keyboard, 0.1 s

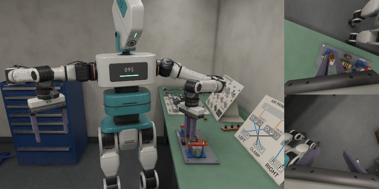R -384 394 735, 0 100 0, -77 0 -63, 100. L 229 486 867, 0 100 0, -47 0 88, 23. Base. Camera 602, 0 29 96, 100 2 0

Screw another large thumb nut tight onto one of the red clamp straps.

L> f7 s1 x10
